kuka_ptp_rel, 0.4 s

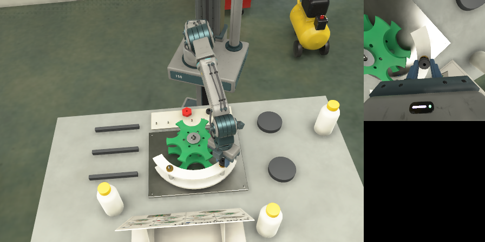R joints -20 50 14 62 -11 69 -127, 643 294 128, 0 0 -100, 34 94 0, 29. Torso joints 551. Base. Camera 1306 450 1259, -56 -26 -79, -34 94 -7

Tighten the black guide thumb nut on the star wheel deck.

PTP_REL {A1 -5.56, A2 -0.63, A3 -11.22, A4 0.14, A5 9.25, A6 -0.63, A7 41.90}
GRIP(0.0)
